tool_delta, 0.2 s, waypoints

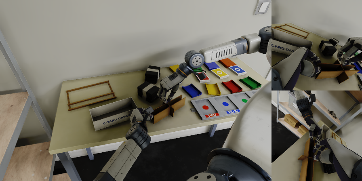R 135 587 647, -7 100 -6, -95 -9 -30, 4, tips 13 41 126, 27 60 122, 4 61 123, -10 41 64, -22 39 57. L 43 630 594, 61 53 59, 69 2 -73, 7, tips 14 -35 124, 24 -57 126, 6 -58 125, -10 -43 56, -22 -41 51. Base. Camera 671, -2 63 78, 100 3 0

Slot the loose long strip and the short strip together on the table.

R501505501500495537509t500491500i498501502m501501501r500499502l500500501 L490495464500500500501t500500501i500498500m500499500r500502507l500502505 B500500500
